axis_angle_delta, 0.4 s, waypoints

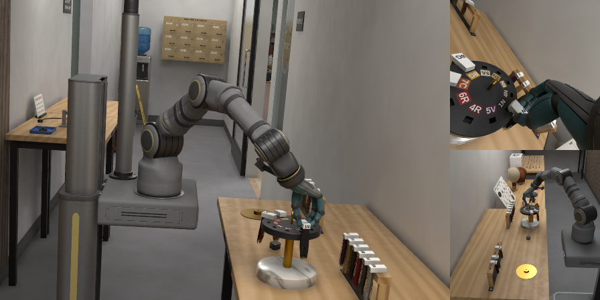R 413 -397 171, 3 3 -100, 96 27 4, 13, tips 13 25 104, 17 52 105, 3 51 106. Base. Camera 89 -1733 594, 9 98 -19, 99 -7 8

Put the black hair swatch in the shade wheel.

position: 0.1 0.3 -0.1; rotation: -0.08 -0.42 0.90 1.7; gripper: 0.0; thumb: 0.0 1.2 -0.3; index: 0.0 -0.7 -0.2; middle: 0.0 -0.6 -0.2
base: 0.0 0.0 0.0
